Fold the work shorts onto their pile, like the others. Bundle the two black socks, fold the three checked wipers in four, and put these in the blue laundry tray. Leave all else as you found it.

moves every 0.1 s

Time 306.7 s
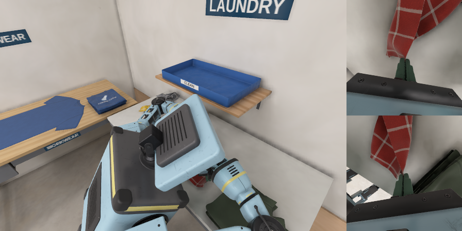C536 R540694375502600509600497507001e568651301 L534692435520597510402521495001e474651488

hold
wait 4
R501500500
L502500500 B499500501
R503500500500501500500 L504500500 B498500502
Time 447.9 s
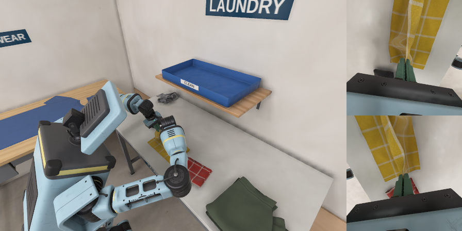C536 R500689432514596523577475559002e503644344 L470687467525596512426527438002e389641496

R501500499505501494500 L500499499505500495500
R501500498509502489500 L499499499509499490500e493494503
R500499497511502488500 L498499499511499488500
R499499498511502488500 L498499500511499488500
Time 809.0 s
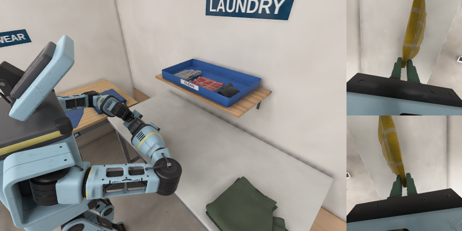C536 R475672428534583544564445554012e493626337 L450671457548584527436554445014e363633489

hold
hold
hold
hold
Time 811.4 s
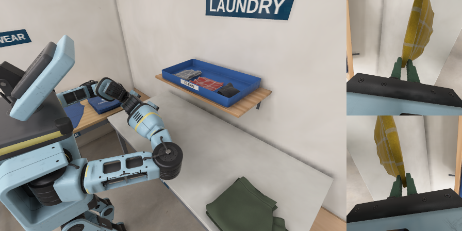C536 R480637432541577548559437550012e496610340 L455635461554577533441563449014e370617491

R504455503503500497500 L504455504503499497500
R504455503502500496500 L504454504503500497500
R504455503502500496500 L505455504503500497500
R504455504503500496500 L504455504504500497500
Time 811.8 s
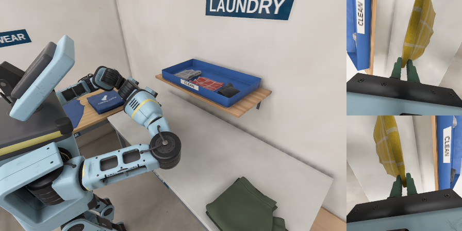C536 R481620433545574550556433549012e495599342 L456618462557574536444567451014e373607491

R503454503504500496500 L504455504504500496500e505472497
R503454503504500496500 L504454503504500496500
R503454503503500496500 L504454503504499496500
R503455503503500496500 L504455503503499496500e499465496
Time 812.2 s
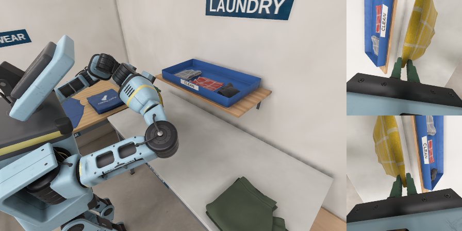C536 R483599435549569554552427545012e494589344 L458598464560568541448573455014e375595489

R503454503504501496500 L504455503503500496500e496463495
R503454502504501496500 L502454503504500496500
R502454502504500496500 L503454502504500496500
R502459502503500496500 L503458502504500496500
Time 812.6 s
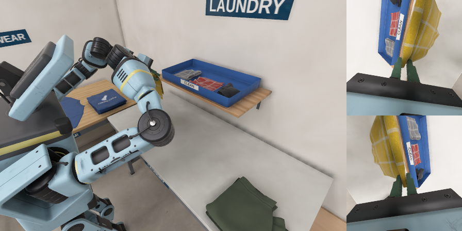C536 R484577436554562558547422540012e490579346 L459575465565562545453578459014e375581486

R501474501502500497500 L502474501
R500491500 L500491501
hold
hold
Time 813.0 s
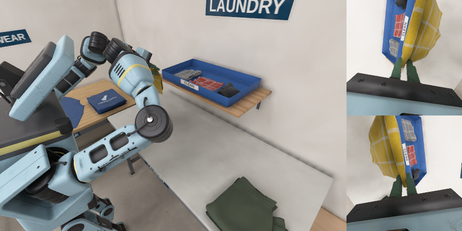C536 R485573436555560558546420539012e489576346 L460571465566560545454580460014e375578485

L500500500
R500500500
hold
hold
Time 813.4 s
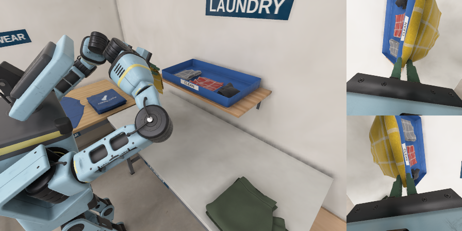C536 R485572436555560558546420539012e489575346 L460571465566560546454580460014e375578485

hold
hold
hold
hold
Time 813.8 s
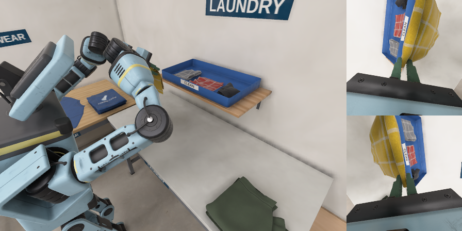C536 R485573436555560558546420539012e489576346 L460571465566560545454580460014e375578485

hold
hold
hold
hold
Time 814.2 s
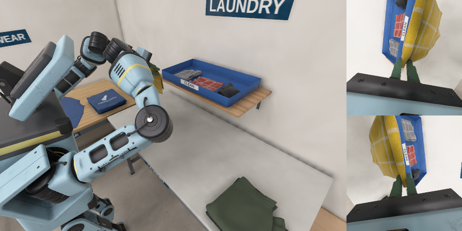C536 R485573436555560558546420539012e489576346 L460571465566560545454580460014e375578485

hold
hold
hold
hold
hold
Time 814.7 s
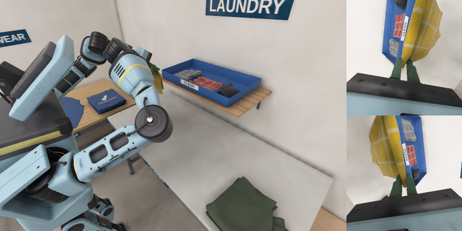C536 R485573436555560558546420539012e489576346 L460571465566560545454580460014e375578485

hold
hold
hold
R502507501504500505500 L502500500503500504500
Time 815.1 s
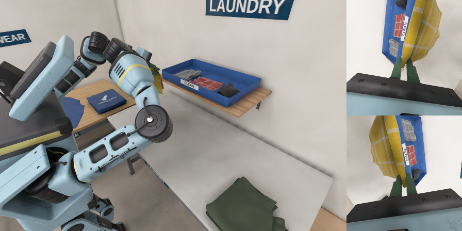C536 R485573436555560558546420539012e489576346 L460571465566560545454580460014e375578485

R504514502508499510500 L504500501506500508500e504485492
R506518502509499512500 L507500500507500509500e502479490
R504518503509499511500 L507500499507500508500e504482489
R503517504509499511500 L505499501507500509500e504483488
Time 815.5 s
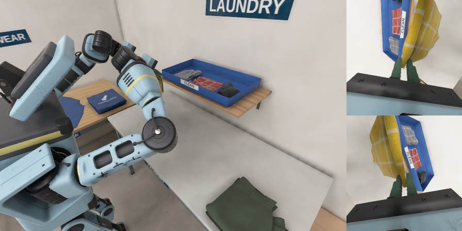C536 R486580437545560567558424530012e493585342 L462571465558563552445577468014e377571481

R502518505509499511500 L504501502506500509500e504482488
R502519506509499512500 L505501502506499509500e506485488
R502520507508499512500 L506503502505499509500e510491488
R501518508508498512500 L506502501505499509500e508489486
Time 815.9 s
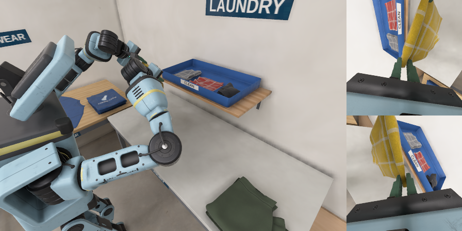C536 R487588440534557575570432520012e496596339 L464572466548565558435571474014e380565475

R499519508508498512500 L505503501506498509500e506486485
R499520508508498512500 L505504502506498509500e508489485
R500520509508498511500 L506506502505499509500e509491486
R500516510509498511500 L506503501506499509500e507487483
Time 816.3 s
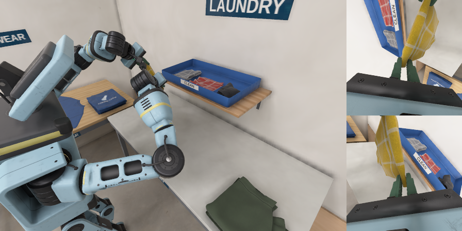C536 R487596443522552583580442515012e497606336 L467573467538566565426564479014e383559469

R499519510508497512500 L506505502506498510500e511492482
R498516510509497511500 L506502501506498509500e514495482
R498516511509497511500 L506503501506498509500e513494481
R498518512508497512500 L507506502506498510500e512494480
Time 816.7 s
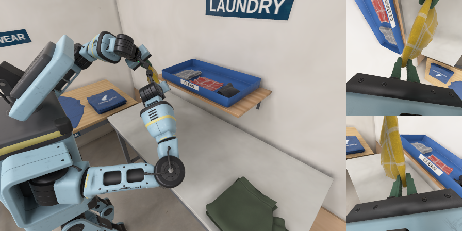C536 R486605448510543590589455511012e496618334 L469575467526565572418554482014e388557461

R498513512508497511500 L506502501505498508500
R498509507505499506500e498511498 L503501501503498505500
R499503502502500502500
L500500500
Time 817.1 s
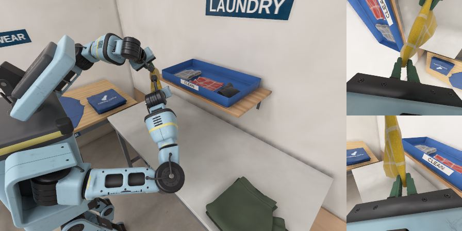C536 R486608451504536593593463510012e495623333 L471576468519563576414548482014e391556455

L500500500
hold
hold
hold
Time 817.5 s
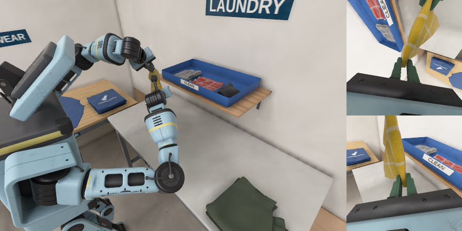C536 R486608451504536593593464510012e495623333 L471576468519563576414548482014e391556455

hold
hold
hold
hold
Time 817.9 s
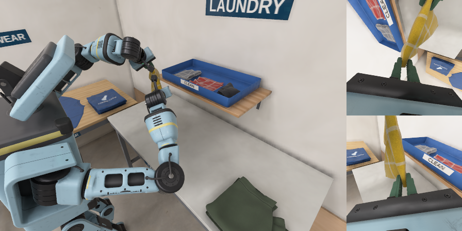C536 R486608451504536593593464510012e495623333 L471576468519563576414548482014e391556455

hold
hold
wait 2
R500502500 L500502500
R501514500500501501500 L503514501500502501500
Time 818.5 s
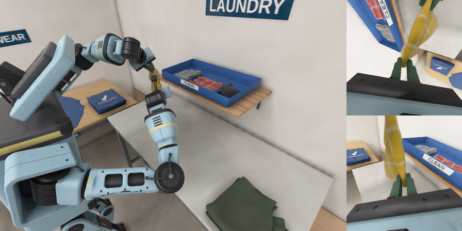C536 R486608451504536593593464510012e495623333 L471576468519563576414548482014e391556456

R503526500499502501500 L506526502499504502500
R504532501499503502500 L508532503498504502500
R504531501499503502500 L507531503498503502500
R504531501499503501500 L507531503498504503500
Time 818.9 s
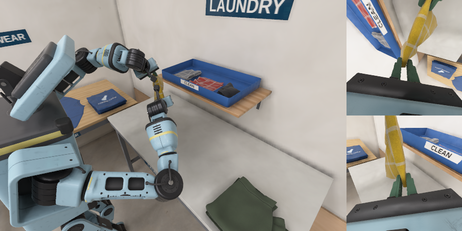C536 R487623451507538592594466507012e493630331 L475590469521565573411544486014e393562460

R505531501499503501500 L508530502499504503500e504511504
R505531501499503502500 L509530503499504502500
R505531501499503502500 L509531503498504502500
R506531501499503502500 L509531504498504502500
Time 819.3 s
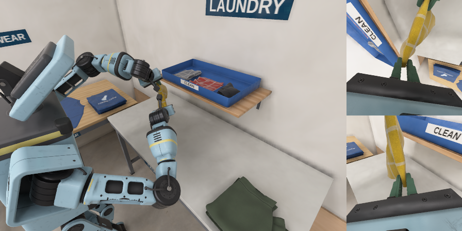C536 R489636451510540591595469503012e491637329 L479604470523568570409540491014e395568462

R506530502500503502500 L510530504498504502500
R506530502499503502500 L510530503498503502500
R506530501499503502500 L510529503499503503500
R507529501499503501500e495510497 L510529503499504503500
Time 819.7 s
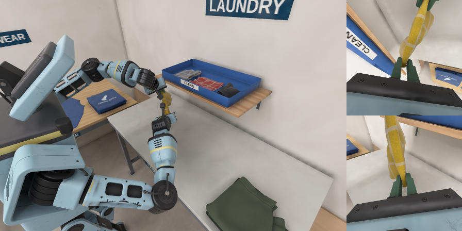C536 R492650452513541590596471499012e487644328 L483617472524570567407536495014e398575463

R508529502499503501500 L510530504499503502500
R508529503499503502500 L511529505499503502500e507514498
R508530503499502502500 L512529505498503502500e508515496
R509528503499502502500 L512528504498503502500e508517495
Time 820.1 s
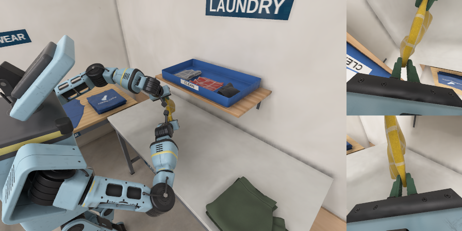C536 R495662453515543589596474496012e485648328 L488630474524572565406533498014e401582462

R510527503499503502500 L513528505499503502500e508518494
R509529504499503502500 L513529505499503502500
R509530504498502502500 L514529505499503502500
R511527504499502502500 L514527505499503502500
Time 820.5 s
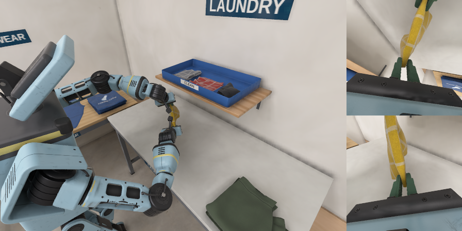C536 R500675455517545588597477493012e482652330 L494643476524574562404529502014e406591458

R511525504499503502500 L513526505499503502500
R506516502 L508516503499502501500
hold
L500499499
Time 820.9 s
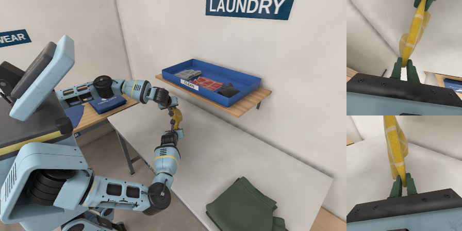C536 R502680455518545587597478491012e481653332 L497648477524575561404528504014e408596455

L500500499
hold
hold
hold
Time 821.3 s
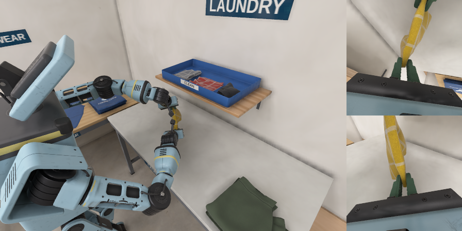C536 R502681455518546587597478491012e480653332 L497648477524575561404528504014e408597455

hold
L500499500
L500499500
hold
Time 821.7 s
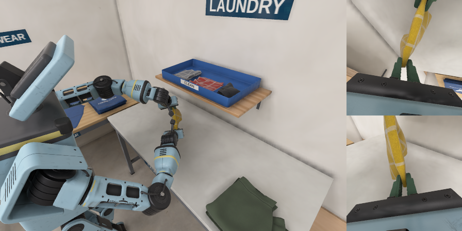C536 R502680455518546587597478491012e480653332 L497648477524575561404528504014e408596455

hold
hold
hold
hold
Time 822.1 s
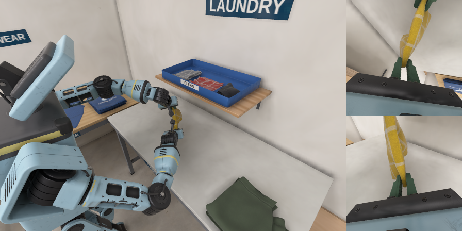C536 R502680455518546587597478491012e480653332 L497648477524575561404528504014e408596455

hold
hold
hold
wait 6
R500501500 L500501500
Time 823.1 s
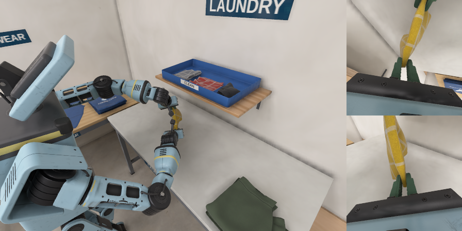C536 R502680455518546587597478491012e480653332 L497648477524575561404528504014e408596455

R498506500 L498506500
R496511500499500500500 L496512500499500500500
R495513499 L495514500
R494512499 L494513499499500500500
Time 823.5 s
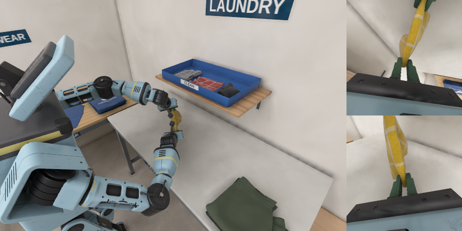C536 R501684455518546587597478491012e479655332 L496652477524576560404528504014e407598457

R494512498499499499500 L493513499
R494511498 L492512499499499500500
R493510498500499500500 L491510499
R491510498500498500500 L490510498500498500500
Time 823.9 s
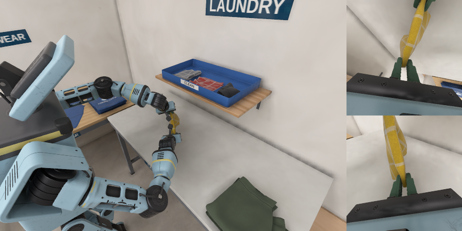C536 R498689454518547587597477493012e477658331 L492657477524576560404528503014e405600460

R490509498500498500500 L489510497501498500500e497498505
R490509498500498500500 L488509497501498500500
R490509497500498500500 L488508497501497500500
R490508497500498500500 L488508497501497501500
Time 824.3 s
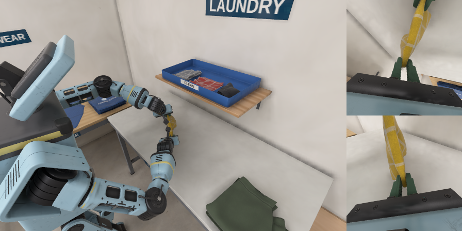C536 R493693453515547587597477496012e476660330 L487661475522575562404528500014e404599463

R491508497499497500500 L488508497502497501500
R491508498499496500500e505495498 L488507497502496501500
R491508498500495500500 L487508497502496501500
R491508498500495500500 L487508497503496501500
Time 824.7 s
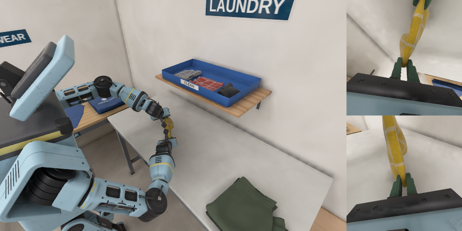C536 R489697452510547587597477501012e477659329 L482665474518574565404527496014e403600464

R491507498500496500500 L487507497503495501500
R491506497499496500500 L488507496503495502500
R491506497499496500500 L488507497503496502500
R492506498500496500500 L488507497502496501500
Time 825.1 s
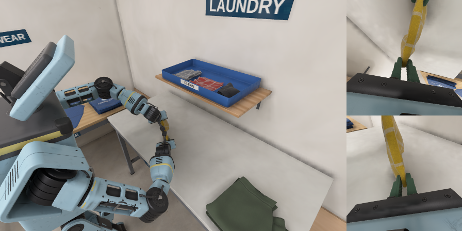C536 R485700451505548587597477508012e478657329 L476668473512571569404526490014e404602463

R495504499500497500500 L492504498
R498501500
hold
hold
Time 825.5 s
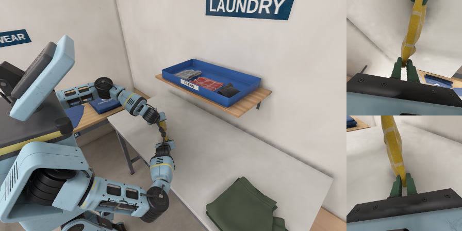C536 R484701451502548588597477510012e479656329 L474669472510571570404526488014e403602464

hold
hold
hold
hold
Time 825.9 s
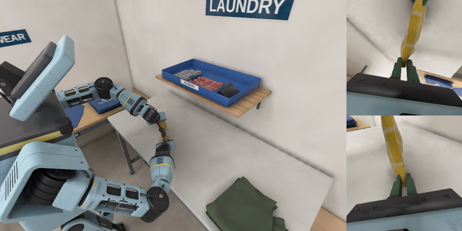C536 R484701451502548588597477510012e479656329 L474669472510571570404526488014e403602464

hold
hold
hold
hold
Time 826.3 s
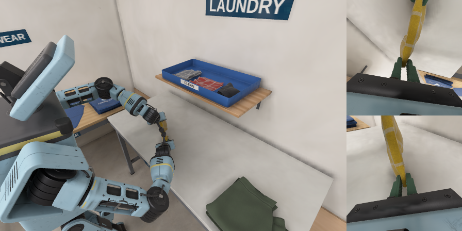C536 R484701451502548588597477510012e479656329 L474669472510571570404526488014e403602464

hold
hold
hold
hold
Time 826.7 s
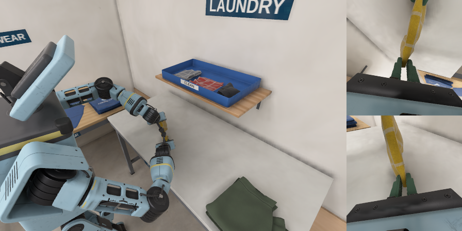C536 R484701451502548588597477510012e479656329 L474669472510571570404526488014e403602464

hold
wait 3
R496503499499497499500 L493503498500496500500
R492505498499493498500 L487506496500493499500
R491506498498492498500 L484507496500492498500
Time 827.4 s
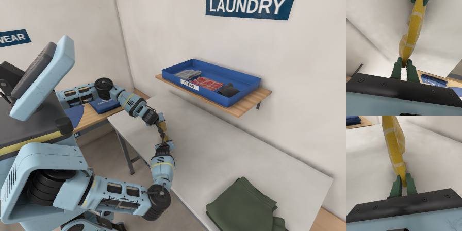C536 R481702451497549587595475517012e481654329 L471671471507571571405527482014e403603464

R492506498498492498500 L484507497500491499500
R492505498498492498500 L484508496499491499500
R492505498498492498500e514473513 L485508495499492499500
R489504500499491498500e516464520 L485507496499492499500
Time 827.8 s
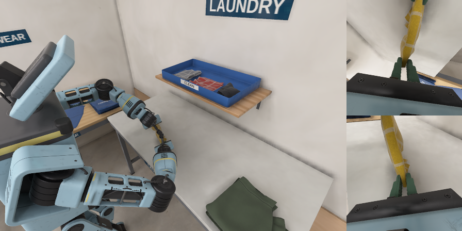C536 R477704450488552585592473529012e486645333 L464674470499571570409528470014e402605465

R493503499498492497500e515456526 L485508497499491499500
R497504497497493496500e511456528 L485509497499492498500
R497502498496492495500e506459528 L486507496498492496500
R496504498496492494500e502467527 L486509496498492496500
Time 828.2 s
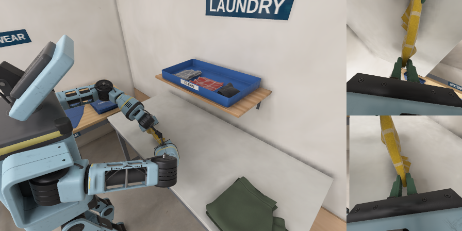C536 R476705449482555582587470539012e491627344 L458677468494573568414531459014e400608467

R495504498496493494500e499472524 L486509496498493496500
R496503499496493494500e497476522 L486508497498493495500
R496502499496492494500e495478521 L486508497497492495500e494502507
R496503499496492494500e493479521 L486509497497492496500
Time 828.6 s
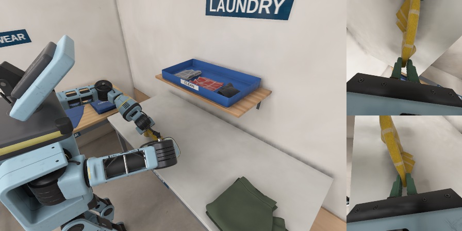C536 R474707449478562575578465552012e490617354 L451681467491576564423535447014e398610471

R497501500497493494500e492482519 L488507497498493497500
R498501499 L493505498499496498500
R499500499499499499500
R500501499
